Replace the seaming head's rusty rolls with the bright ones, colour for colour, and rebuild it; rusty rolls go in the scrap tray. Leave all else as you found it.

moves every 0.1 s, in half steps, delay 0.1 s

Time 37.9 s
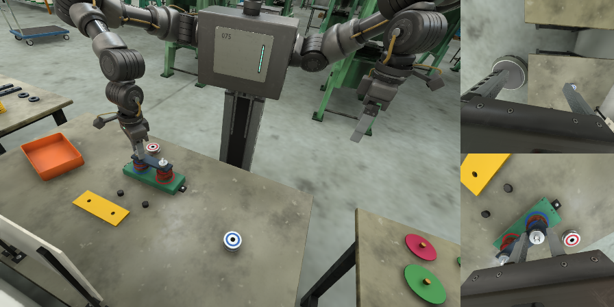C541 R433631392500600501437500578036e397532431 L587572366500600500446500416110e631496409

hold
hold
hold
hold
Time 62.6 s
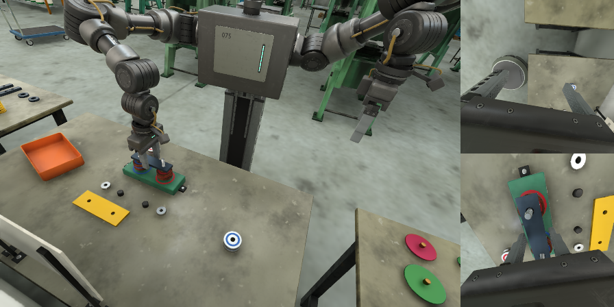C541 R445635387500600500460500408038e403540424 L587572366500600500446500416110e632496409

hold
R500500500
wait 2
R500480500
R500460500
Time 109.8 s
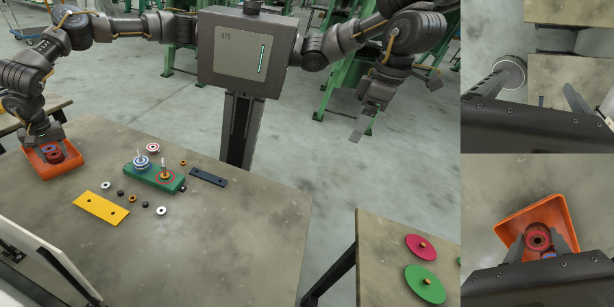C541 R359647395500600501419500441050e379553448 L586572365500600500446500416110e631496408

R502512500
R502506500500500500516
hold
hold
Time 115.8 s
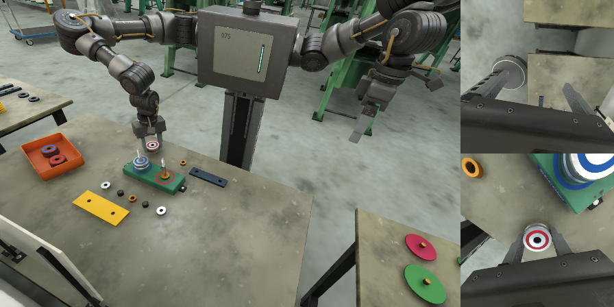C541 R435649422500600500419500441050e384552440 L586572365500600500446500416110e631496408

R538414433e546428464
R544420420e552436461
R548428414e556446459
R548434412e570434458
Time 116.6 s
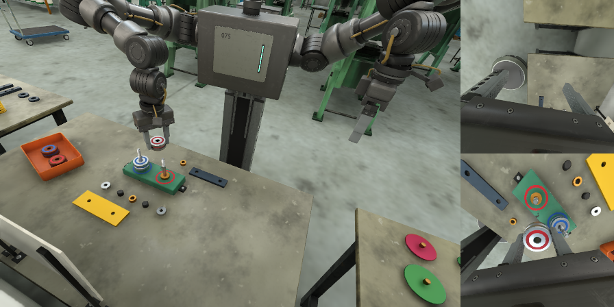C541 R450622393500600500419500441050e405528426 L586572365500600500446500416110e631496408

R529496446e545504472
R515514471e526510482
R505518490
R500514500
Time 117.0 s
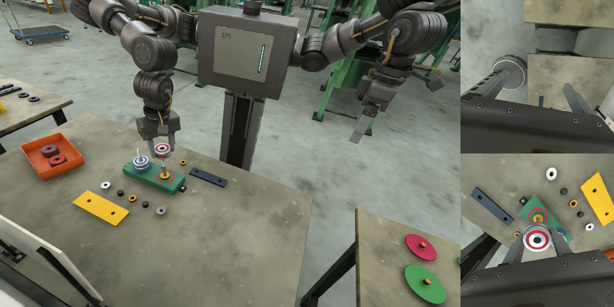C541 R457620382500600500419500441050e415528420 L586572365500600500446500416110e631496408

R500504502
hold
hold
hold
R498504502
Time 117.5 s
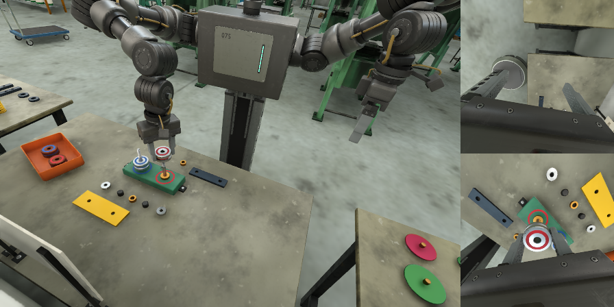C541 R457622382500600500419500441050e415529420 L586572365500600500446500416110e631496408

R496514502
R496524502
R498530502
R498544500
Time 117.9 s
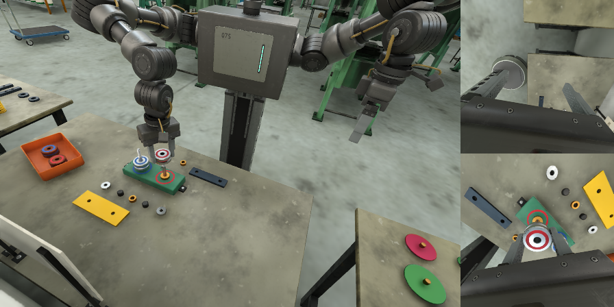C541 R456626382500600500419500441050e414531419 L586572365500600500446500416110e631496408

R500558500
R500566500
R500564502
R500550502
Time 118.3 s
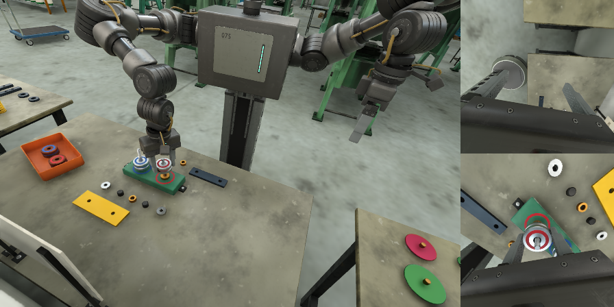C541 R456637382500600500419500441050e415539417 L586572365500600500446500416110e631496408

R502532500
R502514500
hold
hold
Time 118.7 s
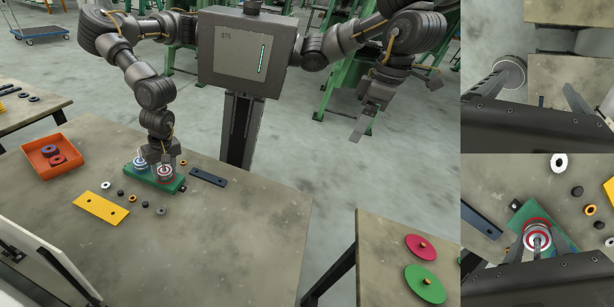C541 R456643382500600500419500441050e415544416 L586572365500600500446500416110e631496408

hold
R500502500500500500518
hold
hold
R500500502
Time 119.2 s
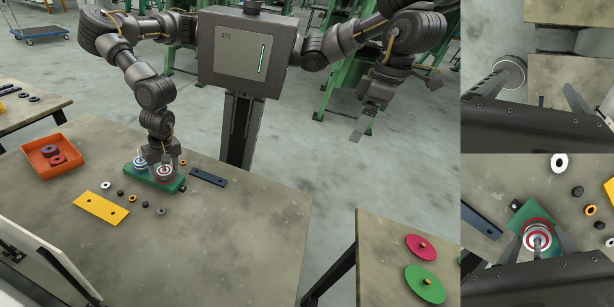C541 R456643382500600500419500441068e415545416 L586572365500600500446500416110e631496408

R500492502
R500476502
R500452500
R500428500
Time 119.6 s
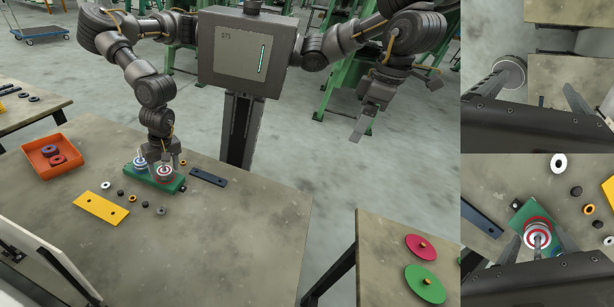C541 R456641382500600500419500441068e415543416 L586572365500600500446500416110e631496408

R500414500
R500414500
R493432493500500500475
R478452480e499462512
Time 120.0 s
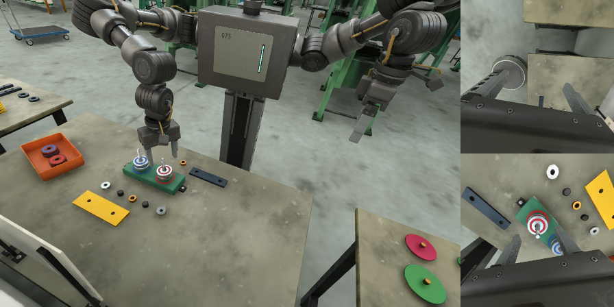C541 R456625382500600499419500441068e414534419 L586572365500600500446500416110e631496408

R456480460
R436508438
R425540427
R423566426
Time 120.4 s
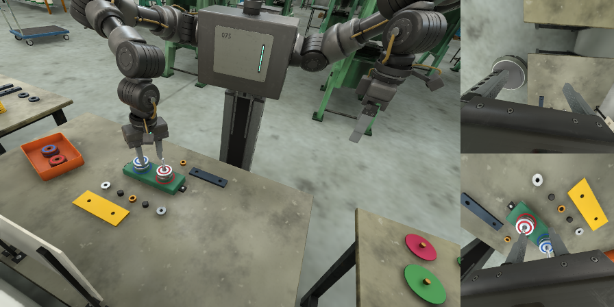C541 R447623373500600500419500441043e414530420 L586572365500600500446500416110e631496408

R434582438
R450592453
R469586471
R485570485
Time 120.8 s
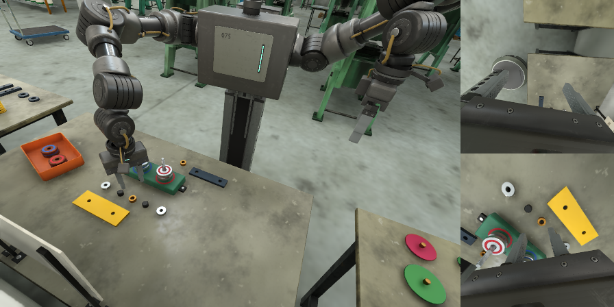C541 R435638362500600500419500441043e416541416 L586572365500600500446500416110e631496408

R497544494
R500520500
R500506500500500500500
hold
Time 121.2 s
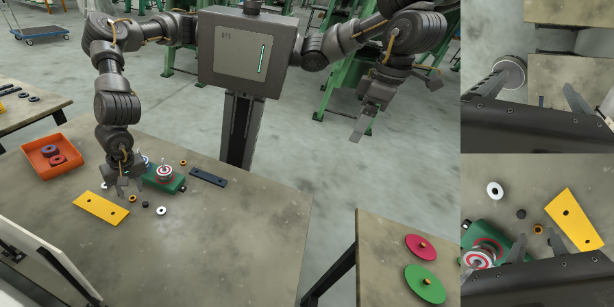C541 R434645361500600500419500441043e418548414 L586572365500600500446500416110e631496408

hold
R498520502
R498540502
R498546502
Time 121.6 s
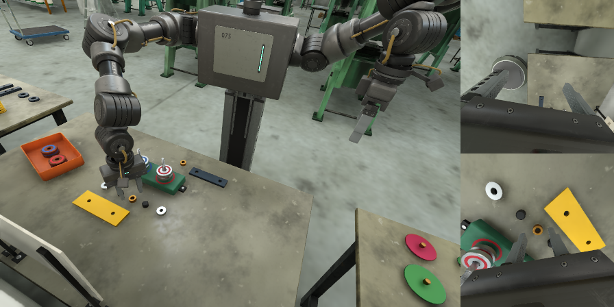C541 R434648361500600500419500441043e418549414 L586572365500600500446500416110e631496408

R498534500
R500518500
hold
hold
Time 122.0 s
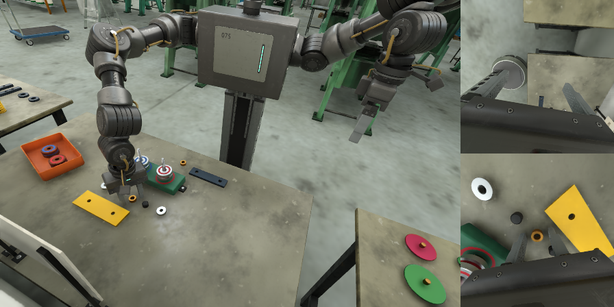C541 R434654361500600500419500441043e419554414 L586572365500600500446500416110e631496408

R500498500500500500460
R500500500500500500460
R500500500500500500460
R500500500500500500463
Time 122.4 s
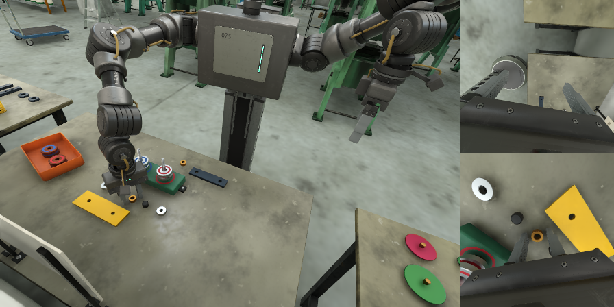C541 R434654361500600500419500441029e419554414 L586572365500600500446500416110e631496408

hold
R500500500
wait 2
R500478500
R500454502
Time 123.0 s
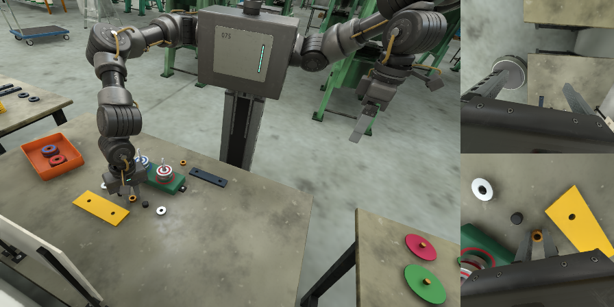C541 R434654361500600500419500441020e419554414 L586572365500600500446500416110e631496408

R499426516
R499414534
R499410556
R499414572e444428545
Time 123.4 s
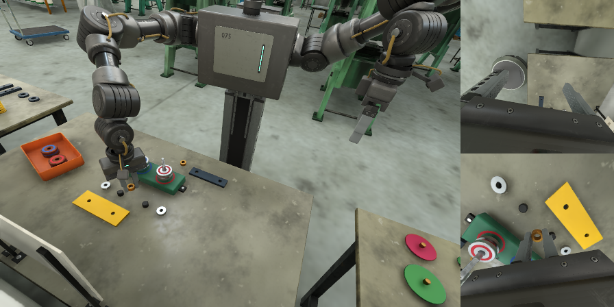C541 R434640365500600500419500441020e415545416 L586572365500600500446500416110e631496408

R498422584e441430553
R498430588
R498442588
R498458580
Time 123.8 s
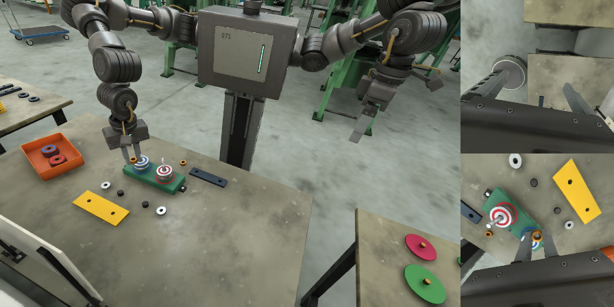C541 R434626380500600499419499441020e403532426 L586572365500600500446500416110e631496408

R498482562
R498502540
R500508520
hold
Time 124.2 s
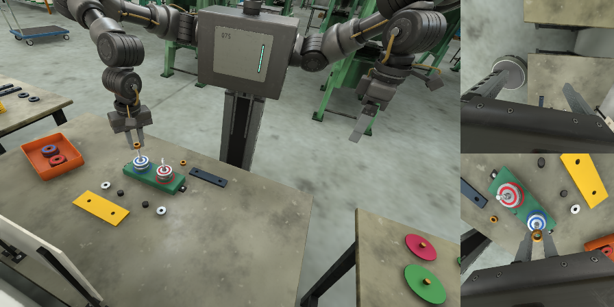C541 R433622391500600500419500441020e396529433 L586572365500600500446500416110e631496408

hold
R500500500
hold
R500504500
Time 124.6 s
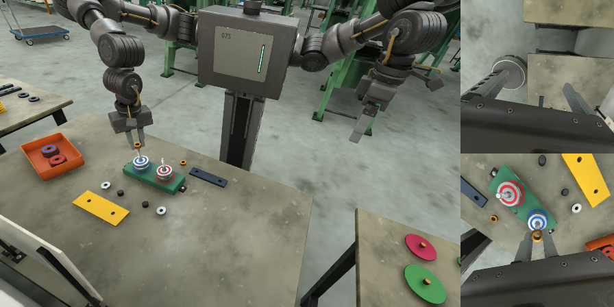C541 R434623391500600500419500441020e396529433 L586572365500600500446500416110e631496408

R500512500
R500522500
R500532500
R500542500
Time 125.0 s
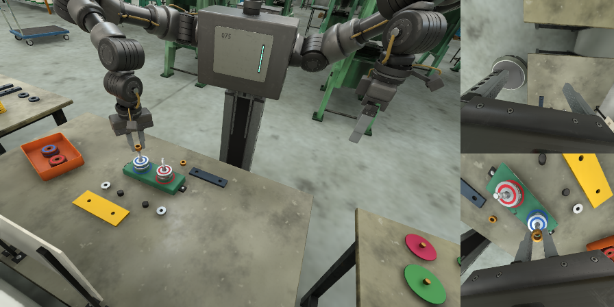C541 R434626391500600500419500441020e396530433 L586572365500600500446500416110e631496408

R500554500
R500556500
R500546500
R500528500
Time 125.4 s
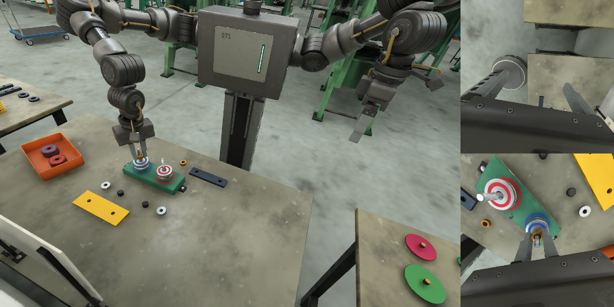C541 R434635391500600501419500441020e396537430 L586572365500600500446500416110e631496408

R500514500
hold
hold
hold
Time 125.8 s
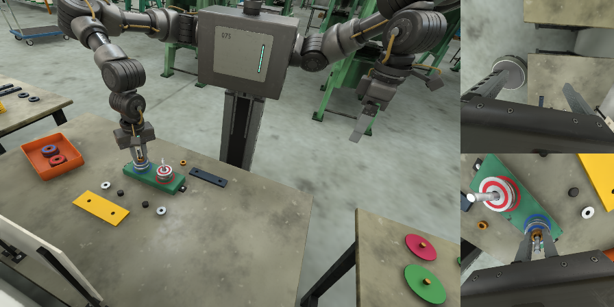C541 R434638391500600500419500441020e396539430 L586572365500600500446500416110e631496408

R500502500500500500518
hold
hold
hold
R500496500
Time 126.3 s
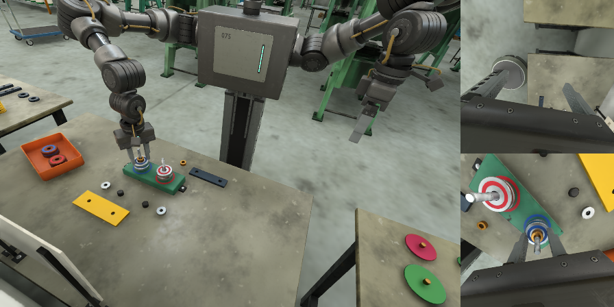C541 R434638391500600500419500441038e396540430 L586572365500600500446500416110e631496408

R500478500
R500454500
R500428500e501448514
R502418502500500500504e502442516
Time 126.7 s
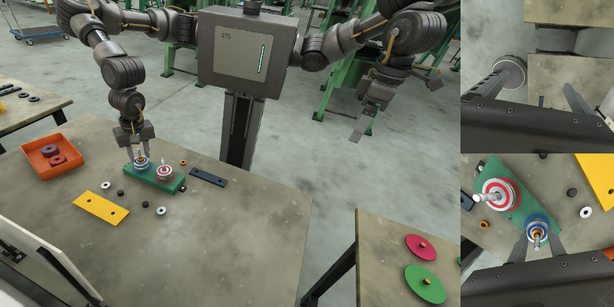C541 R434634391500600500419500441038e396537431 L586572365500600500446500416110e631496408

R515434507e507452511
R533464517
R558498528
R575518535
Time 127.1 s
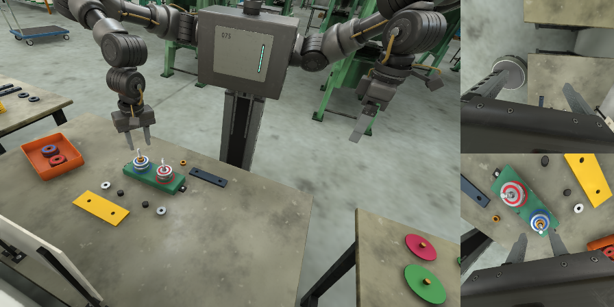C541 R436622393500600499419500441042e397528433 L586572365500600500446500416110e631496408

R587536540
R591546541
R589558540
R583564538
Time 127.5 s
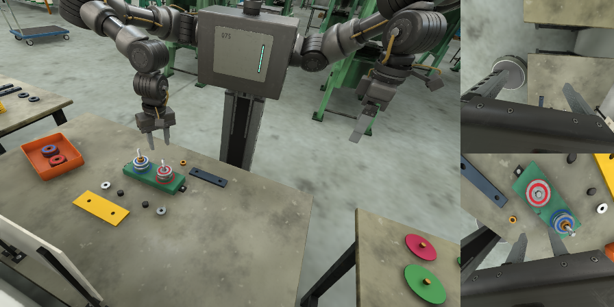C541 R452628400500600500419500441042e404532426 L586572365500600500446500416110e631496408

R567568532
R552566525e543548466
R531556515
R517542508
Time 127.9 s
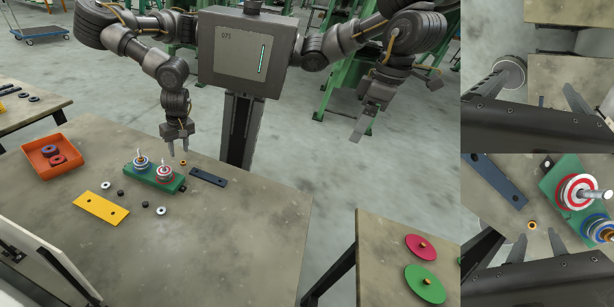C541 R465640406500600500419500441042e413541418 L586572365500600500446500416110e631496408

R506522503
hold
R498500500
hold
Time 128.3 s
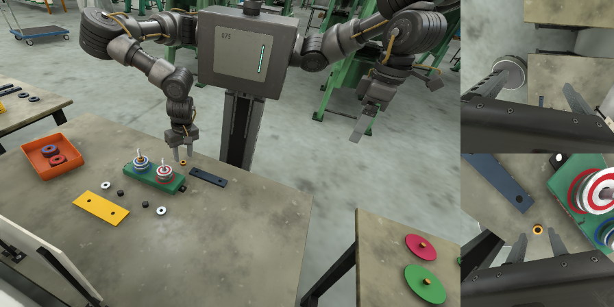C541 R467646407500600500419500441042e416546416 L586572365500600500446500416110e631496408

R500500500
R500512500
R498530502
R496542502
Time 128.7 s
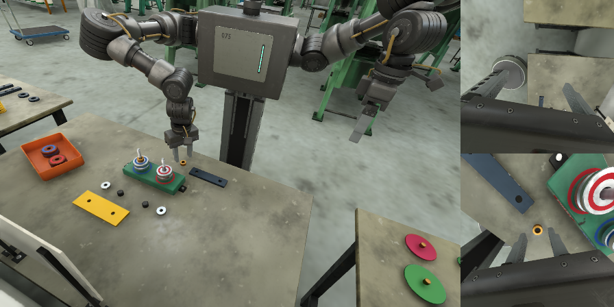C541 R467647407500600500419500441042e416546416 L586572365500600500446500416110e631496408

R496538502
R498526500
hold
hold
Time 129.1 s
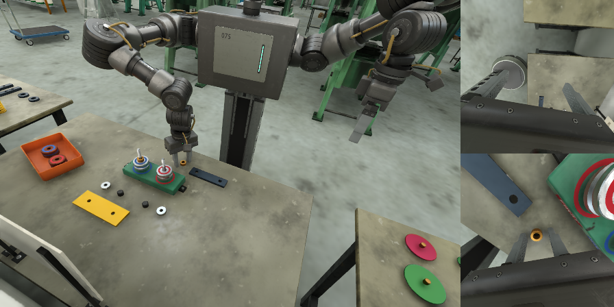C541 R467654407500600500419500441042e416552415 L586572365500600500446500416110e631496408

hold
R500500500500500500460
R500500500500500500460
R500500500500500500460
R500500500500500500469
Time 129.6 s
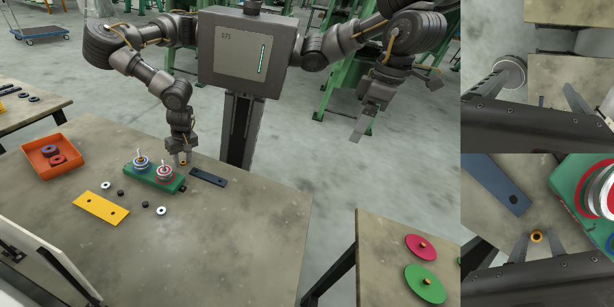C541 R467654407500600500419500441031e416552415 L586572365500600500446500416110e631496408

hold
hold
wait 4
R500488500
R500474500
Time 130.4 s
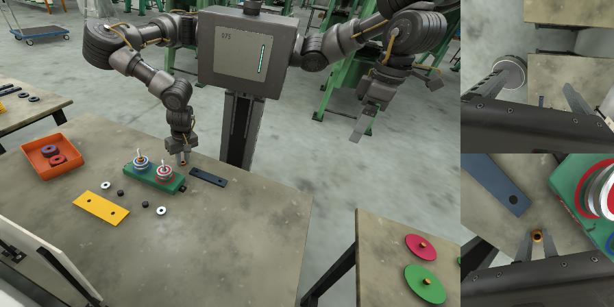C541 R467654407500600500419500441020e416553415 L586572365500600500446500416110e631496408

R499444494
R493422485
R485404468e490416517
R478402452
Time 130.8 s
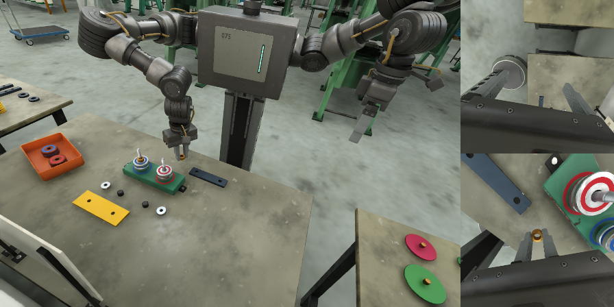C541 R466642405500600500419500441020e415545416 L586572365500600500446500416110e631496408

R470406433
R467418425
R465436420
R467456425
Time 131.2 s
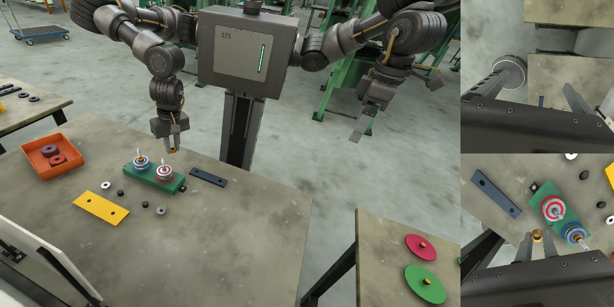C541 R460625392500600500419500441020e413531420 L586572365500600500446500416110e631496408

R475484443
R483504462
R492512483
R497506494
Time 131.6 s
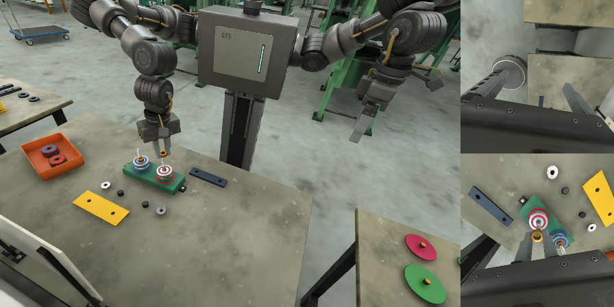C541 R456622382500600500419500441020e414529420 L586572365500600500446500416110e631496408

hold
hold
hold
hold
R500508500
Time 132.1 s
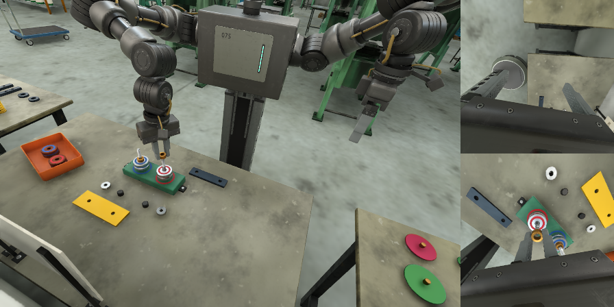C541 R456623382500600500419500441020e414530420 L586572365500600500446500416110e631496408

R500516500
R500528500
R500536500
R500548500
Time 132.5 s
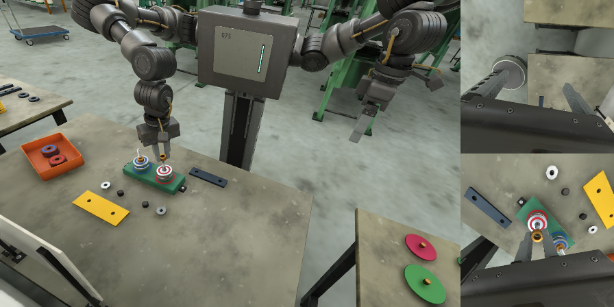C541 R456626382500600500419500441020e414532419 L586572365500600500446500416110e631496408

R500558500
R500552500
R500538500
R500520500
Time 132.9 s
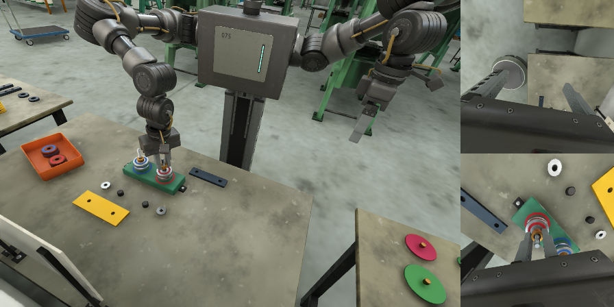C541 R456635382500600500419500441020e415538417 L586572365500600500446500416110e631496408

hold
hold
R500502500500500500519
hold
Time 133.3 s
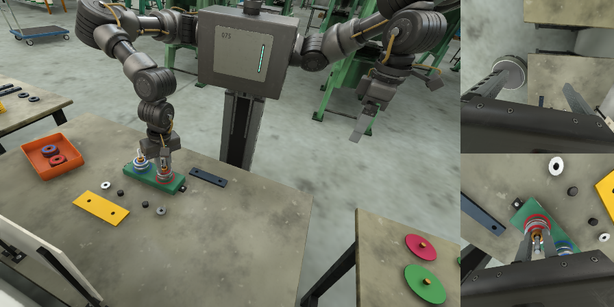C541 R456638382500600499419500441020e414540417 L586572365500600500446500416110e631496408

hold
hold
R500488500
R500468500
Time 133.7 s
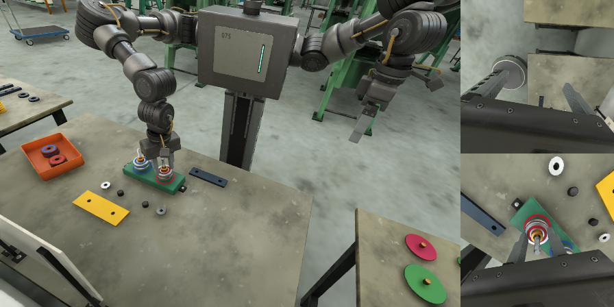C541 R456638382500600500419500441039e414540417 L586572365500600500446500416110e631496408

R500440500e501454510
R500420502e499440516
R510424503500494500515e507442513
R526448506502484500500
